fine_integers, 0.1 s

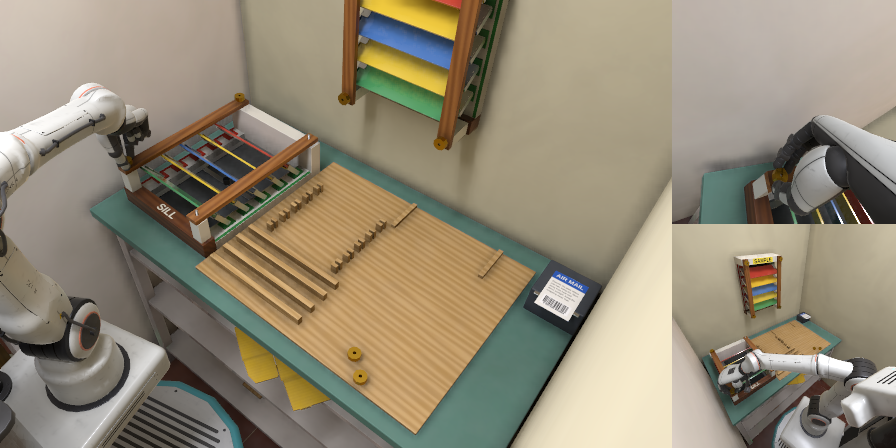R 500 210 148, 6 5 -100, 82 57 8, 18, tips 18 47 176, 34 84 178, 10 88 178, -14 58 84, -30 58 76. Base. Camera -261 -710 1034, 64 28 -72, 42 -91 2
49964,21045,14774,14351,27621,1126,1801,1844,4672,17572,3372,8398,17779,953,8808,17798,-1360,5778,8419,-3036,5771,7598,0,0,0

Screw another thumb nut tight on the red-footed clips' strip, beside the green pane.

50025,20909,14793,16640,26226,1343,224,2484,7369,16616,3090,7084,17302,813,7303,17155,-1462,5872,8080,-3030,5857,7349,-2,-12,-2
